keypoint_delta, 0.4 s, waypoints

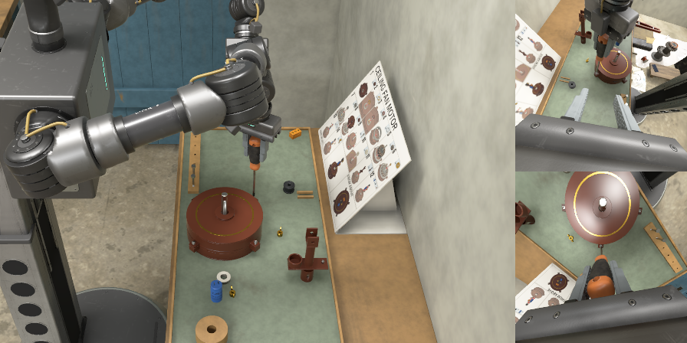R 33 1078 1211, 1 100 0, -89 1 46, 33. L 8 1005 1394, 3 71 -71, -100 0 -5, 46. Base. Camera 1294, 2 69 73, 100 -4 0

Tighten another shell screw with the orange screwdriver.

R501499499471500532526500469 L500499499499501501499501500 B500500500
